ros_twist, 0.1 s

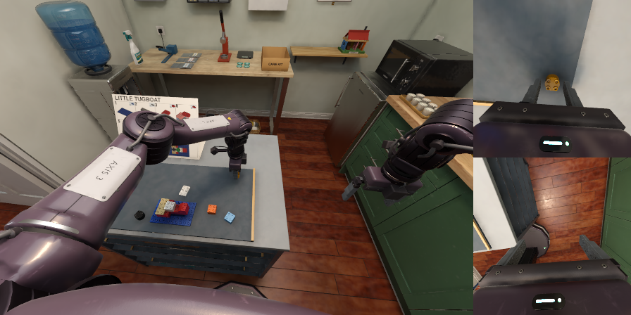R 438 -335 206, 0 0 -100, 0 -100 0, 110. L 597 89 41, 0 0 -100, 100 9 0, 45. Base. Camera 135 11 667, 66 11 -75, 16 -99 0

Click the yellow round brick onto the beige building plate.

right_twist: {linear: {x: 0.000, y: 0.000, z: 0.000}, angular: {x: 0.00, y: 0.00, z: 0.00}}
right_gripper: {position: 0.110}
left_twist: {linear: {x: 0.004, y: -0.003, z: -0.033}, angular: {x: 0.02, y: 0.01, z: 0.03}}
left_gripper: {position: 0.045}
cmd_vel: {linear: {x: 0.000, y: 0.000}, angular: {z: 0.00}}
